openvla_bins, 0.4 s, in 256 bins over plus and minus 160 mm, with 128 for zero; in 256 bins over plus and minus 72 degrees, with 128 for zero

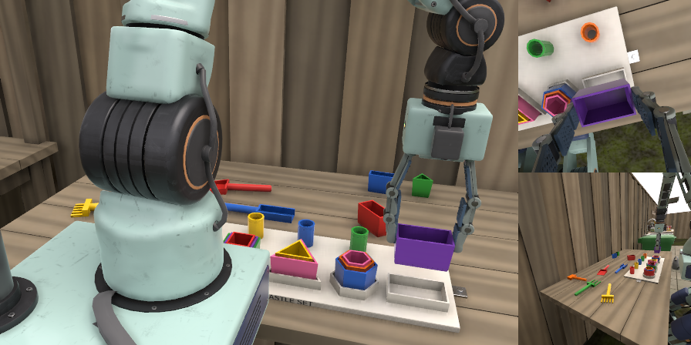R 233 83 636, -2 92 39, 97 12 -23, 74. Base. Camera 1202, 1 -92 -39

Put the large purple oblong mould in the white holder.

130 150 136 128 128 128 131 128 128 128
